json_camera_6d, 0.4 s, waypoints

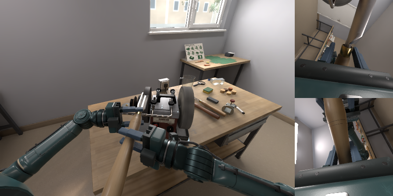R -70 116 367, -91 -20 37, -1 89 45, 30. L -27 71 470, 100 -5 4, -3 -93 -37, 48. Base. Head 16 32. Camera 638, 0 -84 -54
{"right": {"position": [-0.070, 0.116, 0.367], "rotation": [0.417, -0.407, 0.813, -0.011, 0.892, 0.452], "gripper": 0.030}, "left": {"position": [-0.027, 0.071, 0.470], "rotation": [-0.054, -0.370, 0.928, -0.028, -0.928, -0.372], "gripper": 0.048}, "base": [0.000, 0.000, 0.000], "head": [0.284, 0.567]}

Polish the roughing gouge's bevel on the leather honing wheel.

{"right": {"position": [-0.070, 0.115, 0.366], "rotation": [0.416, -0.422, 0.805, -0.010, 0.884, 0.468], "gripper": 0.000}, "left": {"position": [-0.027, 0.069, 0.471], "rotation": [-0.047, -0.365, 0.930, -0.106, -0.924, -0.368], "gripper": 0.048}, "base": [0.000, 0.000, 0.000], "head": [0.284, 0.567]}
